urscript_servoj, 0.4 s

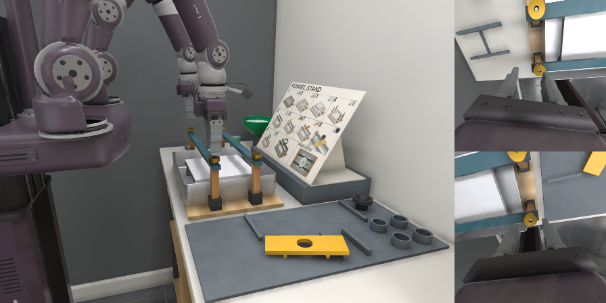R joints -18 11 27 115 2 27 -165, 354 -88 199, -1 1 -100, 2 -100 -1, 48. L joints 20 14 17 121 -3 24 147, 361 301 213, 5 4 -100, -28 -96 -5, 47. Torso joints 785. Base. Camera 192 -804 406, 26 92 -30, 96 -27 -1
servoj([-0.3170, 0.1913, 0.4738, 2.0028, 0.0371, 0.4771, -2.8778]) # right
rq_move(125) # right
servoj([0.3438, 0.2437, 0.2991, 2.1170, -0.0464, 0.4204, 2.5591]) # left
rq_move(127) # left
set_torso([0.785])
set_base([0.000, 0.000, 0.0000])

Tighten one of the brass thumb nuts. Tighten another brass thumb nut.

servoj([-0.3195, 0.1960, 0.4706, 1.9980, 0.0205, 0.4897, -2.8656]) # right
servoj([0.3032, 0.2707, 0.3212, 2.1136, 0.0012, 0.4291, 2.8326]) # left
